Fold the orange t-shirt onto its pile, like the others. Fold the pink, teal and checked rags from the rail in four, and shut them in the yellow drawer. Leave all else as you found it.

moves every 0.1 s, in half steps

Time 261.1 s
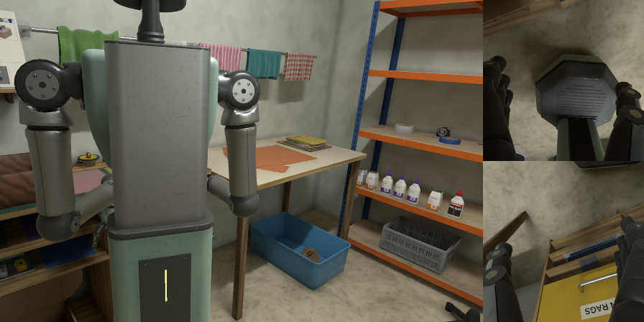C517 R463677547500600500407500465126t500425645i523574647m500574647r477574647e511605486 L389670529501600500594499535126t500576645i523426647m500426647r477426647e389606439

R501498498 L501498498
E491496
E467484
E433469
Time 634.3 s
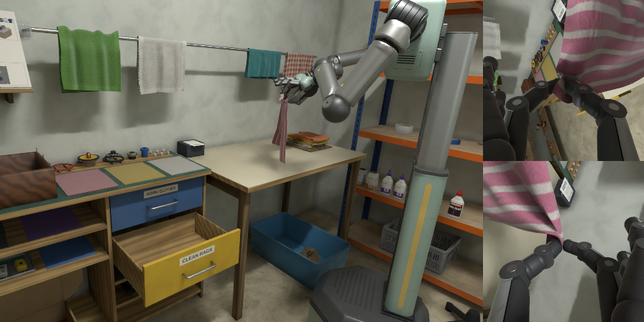C517 R561536691419558505442418504000t500490644i523578645m500506645r477578645e685475725 L557534627422556530557582496000t500510644i523418643m500493646r477418643e590533536

B498489512
hold
hold
hold
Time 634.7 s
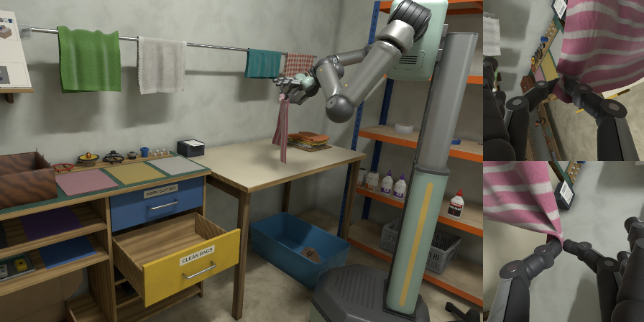C517 R560536691418558503442418502000t500490644i523578645m500506645r477578645e683475728 L558534627422556528557582498000t500510644i523418643m500493646r477418643e592533536

hold
hold
hold
hold
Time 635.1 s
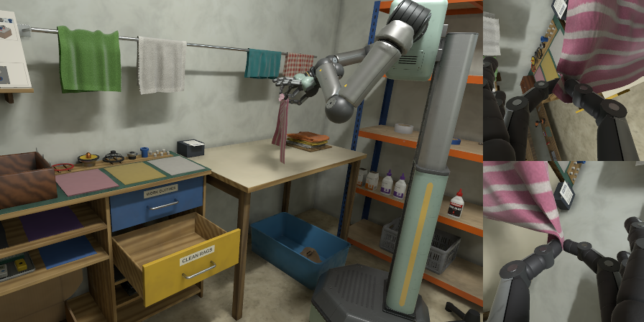C517 R560536691419558503442418502000t500490644i523578645m500506645r477578645e684475728 L558534627422556528557582498000t500510644i523418643m500493646r477418643e592533537

hold
hold
hold
hold
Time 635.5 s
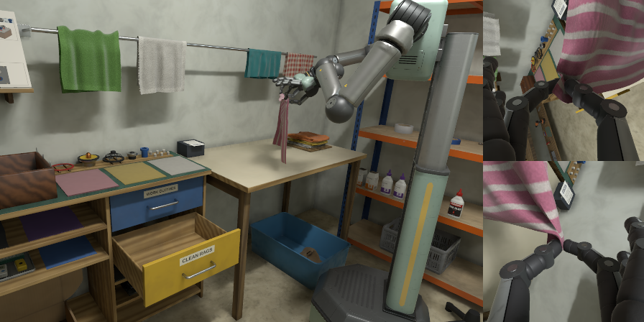C517 R560536691419558503442418502000t500490644i523578645m500506645r477578645e684475728 L558534627422556528558582498000t500510644i523418643m500493646r477418643e592533537

hold
hold
hold
hold
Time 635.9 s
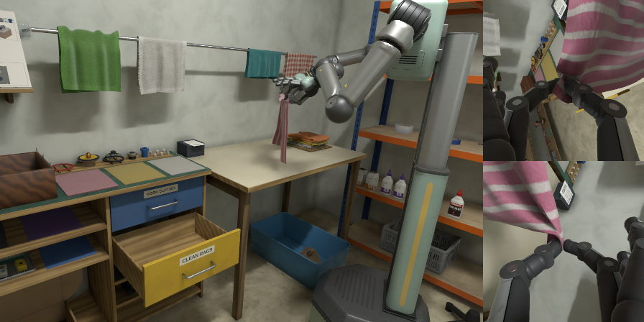C517 R560536691419558503442418502000t500490644i523578645m500506645r477578645e684475728 L558534627422556528557582498000t500510644i523418643m500493646r477418643e592533537

Rt500510496
hold
hold
hold
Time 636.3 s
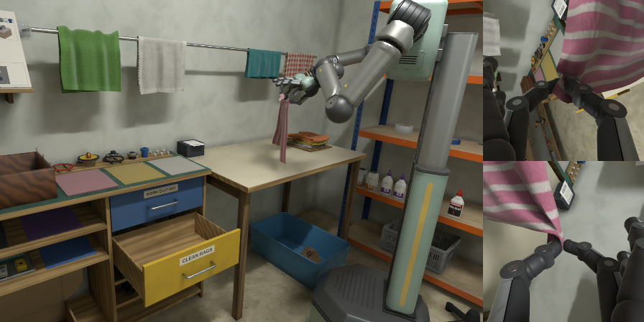C517 R560536691419558503442418502000t500490644i523578645m500506645r477578645e684475728 L558534627422556528558582498000t500510644i523418643m500493646r477418643e592533537

hold
hold
hold
hold
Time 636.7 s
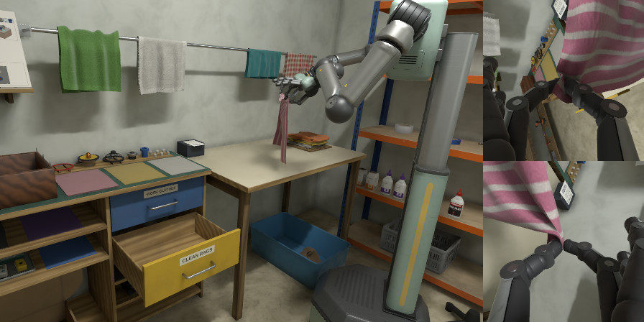C517 R560536691419558503442418502000t500490644i523578645m500506645r477578645e684475728 L558534627422556528558582498000t500510644i523418643m500493646r477418643e592533537

hold
hold
hold
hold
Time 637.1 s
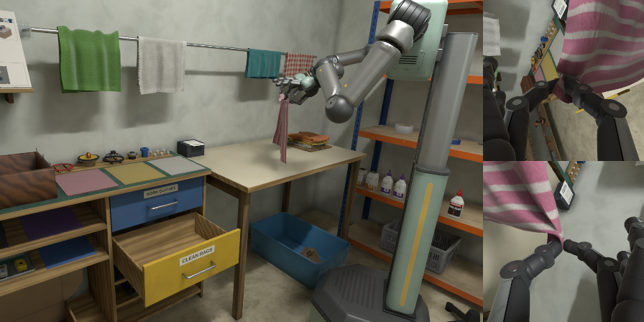C517 R560536691419558503442418502000t500490644i523578645m500506645r477578645e684475728 L558534627422556528558582498000t500510644i523418643m500493646r477418643e592533537

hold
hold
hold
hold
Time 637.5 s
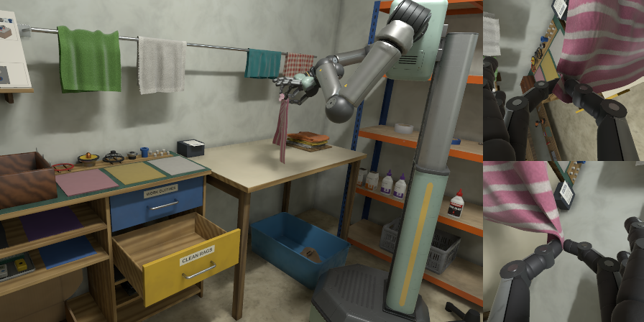C517 R560536691419558503442418502000t500490644i523578645m500506645r477578645e684475728 L558534627422556528558582498000t500510644i523418643m500493646r477418643e592533537

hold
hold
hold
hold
